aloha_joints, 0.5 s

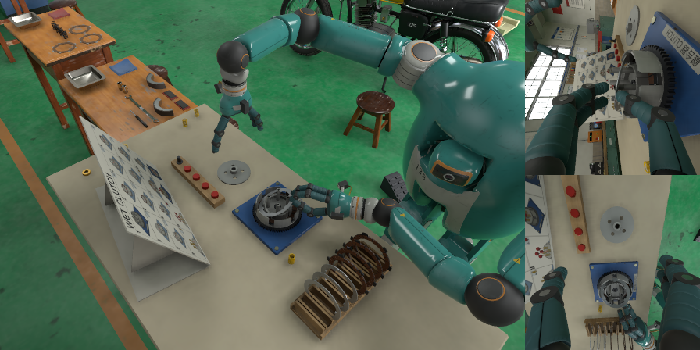R joints 94 77 -68 83 98 -96 -164, 524 -378 202, -1 -1 -100, -98 -19 1, 126, tips 0 -75 146, 12 74 147, -12 74 147. L joints 78 26 -91 108 -28 -54 101, 456 -179 94, 66 -74 -16, -11 11 -99, 10, tips 0 14 144, 12 -13 146, -12 -14 146. Torso joints 460. Base. Camera 863 310 848, -36 -59 -72, -86 51 1
[1.365, 0.459, -1.589, 1.885, -0.482, -0.939, 1.760, 0.08, 0.000, 0.014, 0.144, 0.012, -0.013, 0.146, -0.012, -0.014, 0.146, 1.636, 1.351, -1.186, 1.442, 1.715, -1.683, -2.858, 1.00, 0.000, -0.075, 0.146, 0.012, 0.074, 0.147, -0.012, 0.074, 0.147, 0.460, 0.000, 0.000, 0.000]

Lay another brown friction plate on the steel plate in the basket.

[1.401, 0.547, -1.585, 2.074, -0.288, -1.084, 1.715, 0.12, 0.000, 0.017, 0.145, 0.012, -0.015, 0.146, -0.012, -0.015, 0.146, 1.634, 1.350, -1.187, 1.440, 1.715, -1.682, -2.859, 1.00, 0.000, -0.075, 0.146, 0.012, 0.074, 0.147, -0.012, 0.074, 0.147, 0.460, 0.000, 0.000, 0.000]
